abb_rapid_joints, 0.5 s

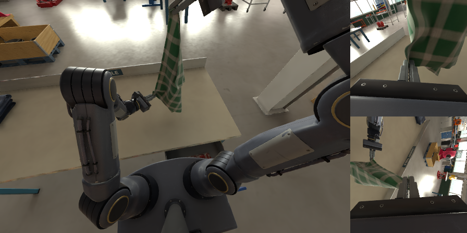R joints -27 5 -7 63 14 73 -127, 473 -105 1456, 50 65 -57, 35 45 82, 3. L joints -33 51 -41 113 -55 -66 7, 554 17 1028, 60 -75 -28, -79 -51 -34, 2. Torso joints 569. Base. Head -12 57. Camera 41 -15 1569, 53 -11 -84, -20 -98 0
T_ROB_R: MoveAbsJ [-26.8,5.2,-7.0,63.0,14.0,73.3,-127.4], vmax, fine, tool0;
T_ROB_R: g_MoveTo 3.5;
T_ROB_L: MoveAbsJ [-33.1,51.1,-41.3,113.0,-54.9,-65.7,7.4], vmax, fine, tool0;
T_ROB_L: g_MoveTo 2.0;
Set_torso [568.9];
Set_base [0.0,0.0,0.0];
Set_head [-11.6,57.4];

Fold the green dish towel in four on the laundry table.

T_ROB_R: MoveAbsJ [-34.7,2.5,-4.4,68.7,-11.5,66.1,-98.1], vmax, fine, tool0;
T_ROB_R: g_MoveTo 5.9;
T_ROB_L: MoveAbsJ [-35.3,51.5,-44.1,110.1,-47.6,-59.4,4.6], vmax, fine, tool0;
T_ROB_L: g_MoveTo 0.0;
